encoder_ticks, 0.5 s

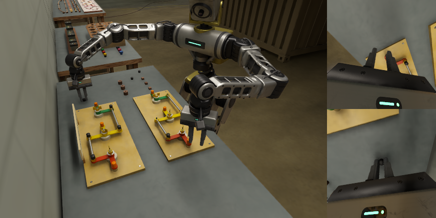R joints 96 39 -114 53 -74 77 -54, 573 -357 875, 0 0 -100, 91 -41 0, 14. L joints 86 49 -75 78 -95 101 50, 521 319 966, 1 0 -100, 38 -92 0, 28. Torso joints 374. Base. Camera 1008 621 1496, -60 -56 -58, -68 74 -1
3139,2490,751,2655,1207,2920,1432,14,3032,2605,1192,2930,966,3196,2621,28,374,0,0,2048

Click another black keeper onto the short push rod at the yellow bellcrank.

3227,2493,729,2742,1226,2962,1504,6,3031,2605,1192,2931,966,3195,2620,28,375,0,0,2048
